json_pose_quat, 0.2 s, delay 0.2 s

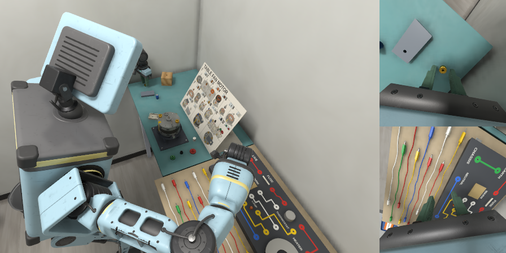R 496 -355 1012, -1 -1 -100, 86 52 -1, 42. L 519 562 876, 1 0 -100, -27 96 0, 32. Base. Camera 158 -608 1794, 35 56 -75, 87 -50 3
{"right": {"position": [0.496, -0.355, 1.012], "rotation": [0.002, -0.492, -0.871, 0.006], "gripper": 0.042}, "left": {"position": [0.519, 0.562, 0.876], "rotation": [0.003, -0.134, 0.991, -0.001], "gripper": 0.032}, "base": [0.000, 0.000, 0.000]}

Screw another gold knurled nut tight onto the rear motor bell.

{"right": {"position": [0.496, -0.355, 1.013]}, "left": {"position": [0.519, 0.563, 0.869], "rotation": [0.003, -0.130, 0.992, -0.001], "gripper": 0.000}}
